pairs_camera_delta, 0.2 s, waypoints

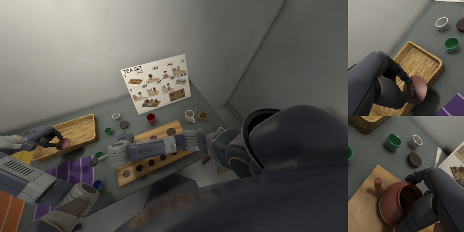R -254 168 632, 0 55 83, -42 -75 50, 96, tips 15 -12 123, 24 105 125, 6 106 125, -10 40 66, -22 40 59. L -531 119 536, 0 55 83, 8 83 -55, 1, tips 18 -35 124, 18 -57 125, 6 -45 62, -10 -42 56, -22 -42 51. Base. Head -25 56. Camera 675, 0 -56 -83

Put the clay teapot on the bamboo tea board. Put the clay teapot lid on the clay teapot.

R: position x=+0 y=-25 z=-39 rotation rx=+0.0 ry=-0.4 rz=-0.7 thumb thumb_x=+0 thumb_y=+0 thumb_z=+0 index index_x=+0 index_y=+1 index_z=+0 middle middle_x=+0 middle_y=+0 middle_z=+0 ring ring_x=+0 ring_y=+0 ring_z=+0 little little_x=+0 little_y=+0 little_z=+1 | L: position x=+0 y=-1 z=+0 rotation rx=-0.3 ry=-0.1 rz=+0.1 grip=-1 thumb thumb_x=+1 thumb_y=-16 thumb_z=-5 index index_x=+1 index_y=+16 index_z=-6 middle middle_x=+0 middle_y=+1 middle_z=+1 ring ring_x=+0 ring_y=+0 ring_z=+0 little little_x=+0 little_y=+0 little_z=+0
